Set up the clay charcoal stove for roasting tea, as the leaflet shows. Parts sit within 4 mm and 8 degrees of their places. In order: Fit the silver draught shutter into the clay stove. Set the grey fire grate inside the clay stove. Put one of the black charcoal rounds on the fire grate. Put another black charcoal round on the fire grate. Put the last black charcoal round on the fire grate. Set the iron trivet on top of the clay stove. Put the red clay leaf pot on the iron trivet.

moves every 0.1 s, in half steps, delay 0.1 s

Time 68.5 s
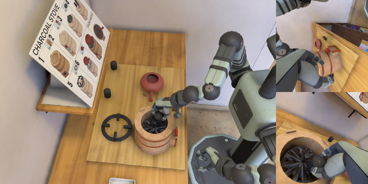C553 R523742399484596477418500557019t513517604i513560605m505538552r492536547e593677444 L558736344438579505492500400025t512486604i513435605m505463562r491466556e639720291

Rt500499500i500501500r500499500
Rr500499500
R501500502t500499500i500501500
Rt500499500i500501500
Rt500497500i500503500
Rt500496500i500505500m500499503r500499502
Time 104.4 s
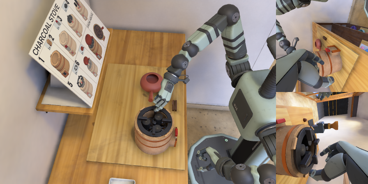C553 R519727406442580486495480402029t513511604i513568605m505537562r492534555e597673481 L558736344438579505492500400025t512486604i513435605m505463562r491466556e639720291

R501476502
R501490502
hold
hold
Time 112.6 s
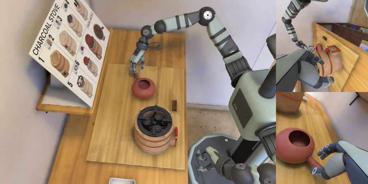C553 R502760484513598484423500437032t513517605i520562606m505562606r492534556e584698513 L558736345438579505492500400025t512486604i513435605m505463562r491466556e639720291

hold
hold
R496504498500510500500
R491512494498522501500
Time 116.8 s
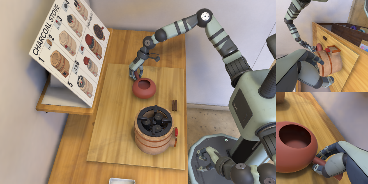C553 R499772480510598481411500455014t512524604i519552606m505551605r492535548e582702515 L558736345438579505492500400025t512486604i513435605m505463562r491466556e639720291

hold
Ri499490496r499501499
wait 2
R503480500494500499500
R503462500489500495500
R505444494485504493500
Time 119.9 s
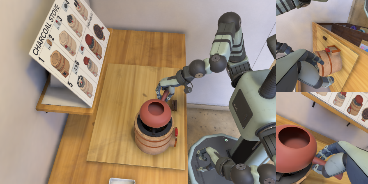C553 R527724410485594470410499543014t513524604i520552606m506550605r491536546e595672467 L558736344438579505492500400025t512486604i513435605m505463562r491466556e639720291

hold
hold
R502496506
hold
hold
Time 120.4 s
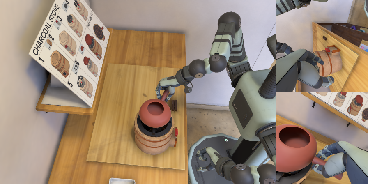C553 R527724410485594470409499542014t513524604i520552606m506550605r491536546e595672467 L558736344438579505492500400025t512486604i513435605m505463562r491466556e639720291

hold
R503508500502500503500
R502516499505498504500
R502516499504498502500
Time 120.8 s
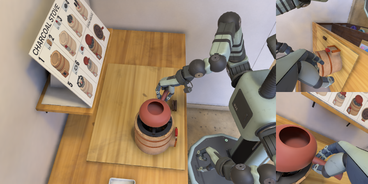C553 R527724410484594471409498542014t513524604i520552606m506550605r491536546e595672467 L558736344438579505492500400025t512486604i513435605m505463562r491466556e639720291

R501510502504498499500
R502506503509500496500
R501502502513500494500
R503498500509500496500
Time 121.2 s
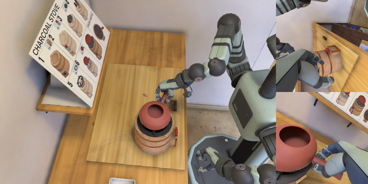C553 R527727410485596476409496541014t514525604i521552606m506550605r491536547e595672464 L558736344438579505493500400025t512486604i513435605m505463562r491466556e639720291

R503498500
hold
Rt503523491i497485494
R502500503t502518494i498488496m499494497
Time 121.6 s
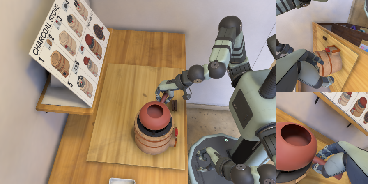C553 R527727410487597480409496541014t514525604i521553606m506551605r491536547e595672462 L558736344438579505492500400025t512486604i513435605m505463562r491466556e639720291

Rt501506498i499496499m500498499
Rt500499500i500501500m500501500
R501498502502500499500
Ri500501500m500501500
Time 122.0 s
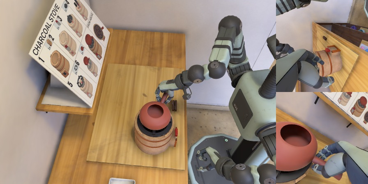C553 R527728410487597480409496541016t514523604i521553606m506551605r491536547e595672462 L558736344438579505492500400025t512486604i513435605m505463562r491466556e639720291

Rt501500500i500501500
Rt500499500i500502500m500502500
R502496503t500495500i500506500m500507500r500499501
R502494503t499491500i500508500m500510500r500499504
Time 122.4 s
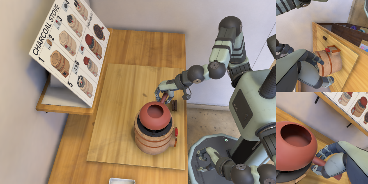C553 R527728410488597481409497541020t514522604i521556606m506554606r491536547e595672461 L558736344438579505492500400025t512486604i513435605m505463562r491466556e639720291

R503484505t499490500i499509499m500511499r501498505
R505474507t499494500r501498505
R510454510m499504500r500499505
R517438517
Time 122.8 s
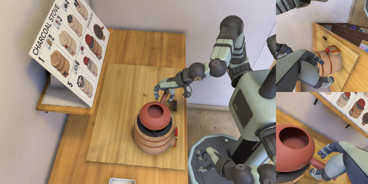C553 R527724411488597481409497541039t513513604i520565605m506565605r492534552e596672461 L558736344438579505492500400025t512486604i513435605m505463562r491466556e639720291

R539436529
R561440538r500500501
R574446543t500501500e543488543
R572456540e519496545
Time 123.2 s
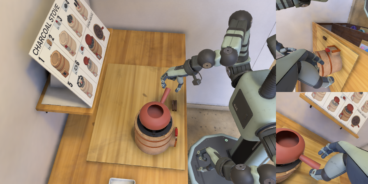C553 R536711416487597481409496541040t513512604i520566605m505566605r491534555e605669465 L558736344438579505492500400025t512486604i513435605m505463562r491466556e639720291

R546476524e502500528
R517492510
hold
hold
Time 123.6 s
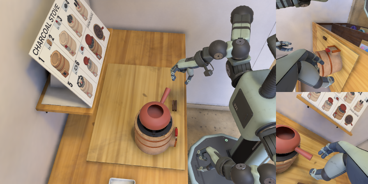C553 R544706421488597480409497541040t513513604i520566605m505566605r491533555e607668472 L558736344438579505492500400025t512486604i513435605m505463562r491466556e639720291

hold
hold
hold
hold
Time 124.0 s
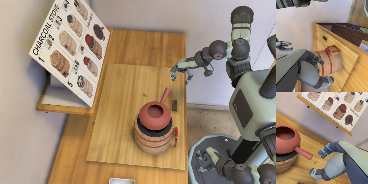C553 R544706421488597481409497541040t513513604i520566605m505566605r491533555e608668472 L558736344438579505492500400025t512486604i513435605m505463562r491466556e639720291

hold
R501500502
hold
R502500503
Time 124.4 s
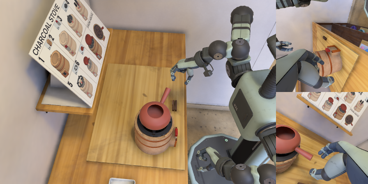C553 R544707420488597481409497541040t513513604i520566605m505566605r491533555e608668472 L558736344438579505492500400025t512486604i513435605m505463562r491466556e639720291

hold
hold
hold
hold
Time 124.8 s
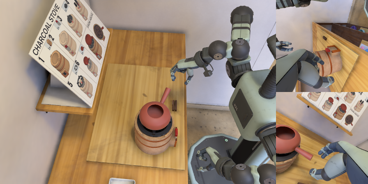C553 R544707420488597481409497541040t513513604i520566605m505566605r491533555e607668472 L558736344438579505492500400025t512486604i513435605m505463562r491466556e639720291

done
